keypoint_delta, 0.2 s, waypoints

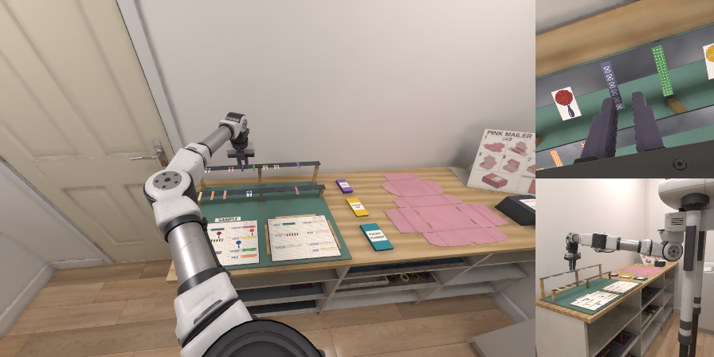R -110 467 671, 2 98 19, 100 -2 2, 17. Base. Camera 1477, 0 63 78, 100 0 0

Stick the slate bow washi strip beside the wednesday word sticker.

R496501506496500501495500506 B500500500
